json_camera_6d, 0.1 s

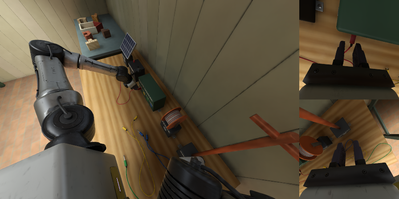R 135 214 270, 48 47 75, 2 84 -54, 23. L -111 -102 772, 35 33 88, 50 73 -47, 23. Base. Head 63 57. Camera 680, 0 -54 -84
{"right": {"position": [0.135, 0.214, 0.270], "rotation": [0.879, -0.270, -0.392, 0.019, 0.843, -0.537], "gripper": 0.023}, "left": {"position": [-0.111, -0.102, 0.772], "rotation": [0.793, -0.604, -0.086, 0.502, 0.726, -0.469], "gripper": 0.023}, "base": [0.000, 0.000, 0.000], "head": [1.099, 1.000]}

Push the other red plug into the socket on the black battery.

{"right": {"position": [0.135, 0.214, 0.270], "rotation": [0.879, -0.270, -0.392, 0.019, 0.843, -0.537], "gripper": 0.023}, "left": {"position": [-0.127, -0.116, 0.773], "rotation": [0.711, -0.703, -0.022, 0.632, 0.651, -0.421], "gripper": 0.023}, "base": [0.000, 0.000, 0.000], "head": [1.099, 1.000]}
